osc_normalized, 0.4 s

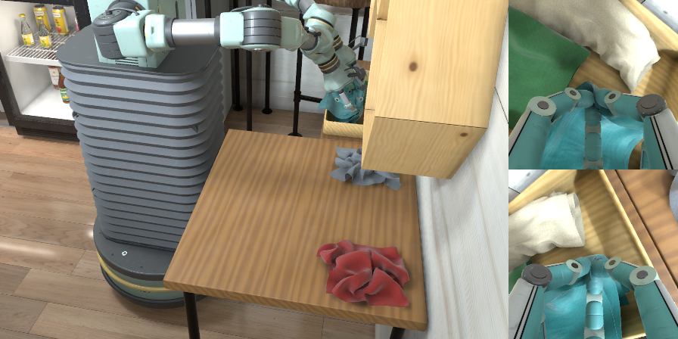R 651 26 76, 55 6 -83, -71 -49 -51, 0, tips 0 -11 146, 5 3 143, -6 5 144. L 650 135 77, 55 -6 -83, 71 -48 51, 2, tips 0 11 144, 6 -4 144, -7 -5 144. Base. Camera 622 -1297 846, -16 77 -62, 98 21 0

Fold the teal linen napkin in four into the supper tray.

[0.122, -0.001, -0.080, -0.008, 0.037, 0.002, 1.00, 0.000, 0.000, 0.000, 0.000, 0.000, 0.000, 0.000, 0.000, 0.000, 0.125, 0.001, -0.077, 0.013, 0.032, -0.005, 1.00, 0.000, 0.000, 0.000, 0.000, 0.000, 0.000, 0.000, 0.000, 0.000, 0.000, 0.000, 0.000]
